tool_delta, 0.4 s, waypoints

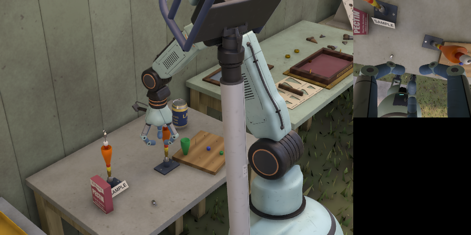R -75 933 1368, 0 100 1, 86 -1 51, 33, tips 0 -25 133, 21 12 133, -21 12 132. Base. Camera 1119, -1 52 85, 100 2 0

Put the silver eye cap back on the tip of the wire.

R427438629500500543501t500500500i500500500m500500500 B500500500
